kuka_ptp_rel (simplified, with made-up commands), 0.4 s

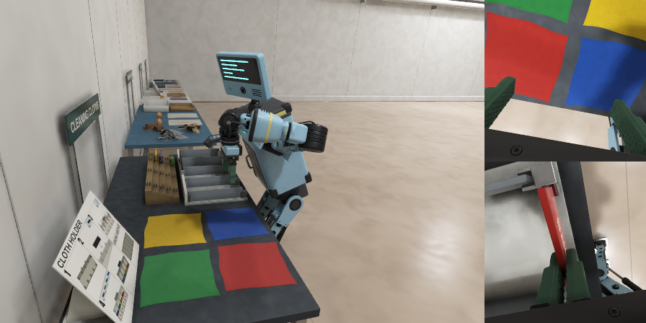R joints 122 133 -111 137 -104 86 -85, 158 -514 66, 0 0 -100, -100 -1 0, 5. L joints 46 110 -8 112 114 -99 18, 329 500 311, 0 0 -100, 0 -100 0, 110. Torso joints 445. Base. Camera 547 1519 743, -24 -91 -34, -97 24 4

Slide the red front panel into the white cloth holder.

R: PTP_REL {A1 -0.33, A2 -0.32, A3 -1.90, A4 -0.48, A5 -1.35, A6 -1.71, A7 0.18}
R: GRIP(0.4)
